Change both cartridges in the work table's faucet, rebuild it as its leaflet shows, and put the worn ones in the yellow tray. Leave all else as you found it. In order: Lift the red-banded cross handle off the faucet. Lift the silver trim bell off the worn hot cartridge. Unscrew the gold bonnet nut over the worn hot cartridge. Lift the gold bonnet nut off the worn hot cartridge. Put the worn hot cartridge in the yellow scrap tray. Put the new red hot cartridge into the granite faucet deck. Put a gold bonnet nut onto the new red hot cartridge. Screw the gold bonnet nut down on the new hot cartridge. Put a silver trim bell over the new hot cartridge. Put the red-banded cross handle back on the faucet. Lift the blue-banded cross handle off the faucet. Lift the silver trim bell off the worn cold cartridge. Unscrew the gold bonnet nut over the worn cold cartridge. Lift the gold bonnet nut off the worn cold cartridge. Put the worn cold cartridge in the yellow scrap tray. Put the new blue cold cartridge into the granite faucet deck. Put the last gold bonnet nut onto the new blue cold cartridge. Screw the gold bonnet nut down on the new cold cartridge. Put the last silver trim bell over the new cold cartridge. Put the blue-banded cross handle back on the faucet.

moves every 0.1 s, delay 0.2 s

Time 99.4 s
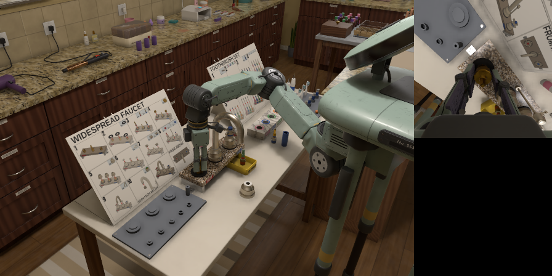C532 R492676497500600500473500596034e558630558

R502501499
R502502500
R501504501
R500505501
hold
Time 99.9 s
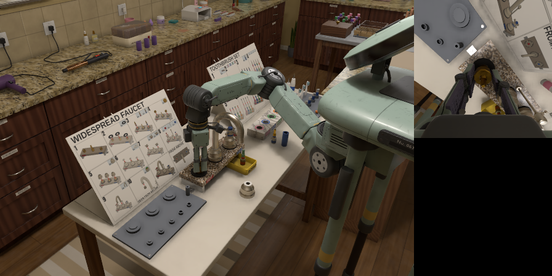C532 R493677496500600500473500596034e558630558

R500501500
hold
hold
R500501501500507500500
R500501501500516500500
R500501501500526500500
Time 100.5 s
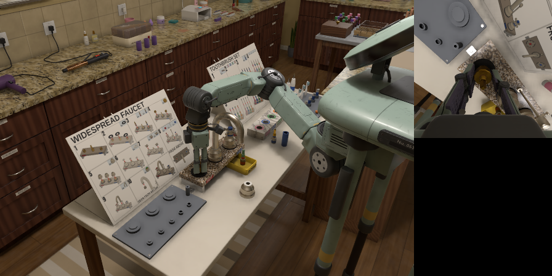C532 R492678496500600500475500597034e557630558

R500501500500535500500e500500500
R500501500500544500500
R500501500500549500500e499502500
R501501500500553500500e498504501
R501501500500554499500e498504501
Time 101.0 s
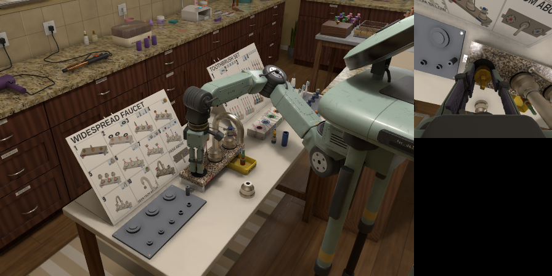C532 R492678496500600500537500593034e559628557

R501501500500553499500e500500500
R501501499500553500500e499502500
R500501499500554500500e500500500
R500501499500554500500e499501500
R500501498500554500500e500498499
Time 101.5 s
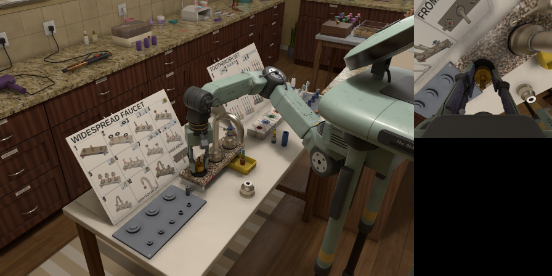C532 R493678497500600500599500517034e558629558

R500501498500553500500e499501500
R500501498500553500500e499500499
R499501498499553500500e499502500
R499501498499554500500e499499499
R499501498500554500500e498501500
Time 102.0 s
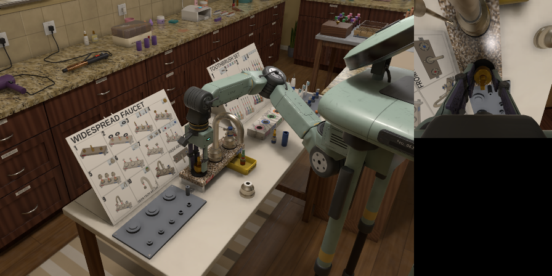C532 R493678497500600500566500425034e558629558

R498501498500554500500e499499499
R498501498499554500500e499502500
R498501498500554501500e500500500
R498501499500555501500e499502500
R498501499500554500500e500500500
